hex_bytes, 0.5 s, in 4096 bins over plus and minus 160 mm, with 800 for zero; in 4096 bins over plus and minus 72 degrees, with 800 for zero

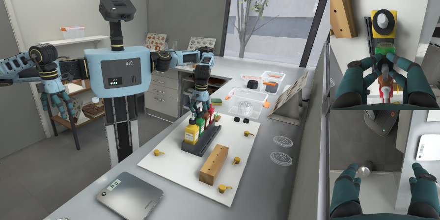R -427 364 725, 0 100 0, 84 0 -54, 112, tips 19 -66 131, 19 66 131, -19 66 131, -19 -66 131. L 178 487 929, 0 100 0, -84 0 54, 6, tips 20 10 128, 19 -12 130, -19 -11 129, -19 13 130. Base. Camera 667, 0 45 89, 100 0 0

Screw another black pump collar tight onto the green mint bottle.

8008008008008008000008008008008008008008008008008008008007F980C8048047FBD34FFF80B87A84E80077D88780077C88780088887E800800800
